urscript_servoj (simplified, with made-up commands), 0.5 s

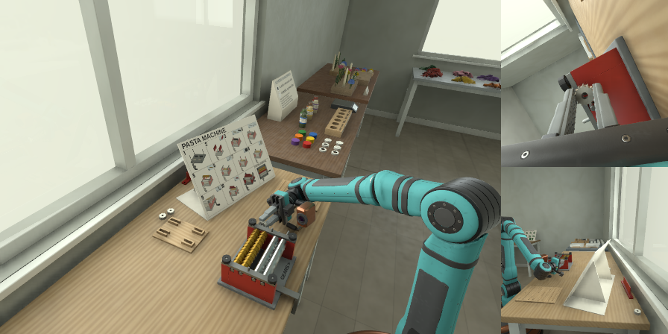R joints 35 4 120 76 103 158, 591 -113 79, 28 96 -8, -26 0 -97, 23. Base. Camera 358 576 740, 34 -78 -53, -90 -43 6
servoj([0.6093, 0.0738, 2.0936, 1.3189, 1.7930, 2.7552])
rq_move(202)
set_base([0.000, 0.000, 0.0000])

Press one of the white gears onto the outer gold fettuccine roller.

servoj([0.5913, 0.0638, 2.1048, 1.3308, 1.7793, 2.7567])
rq_move(255)
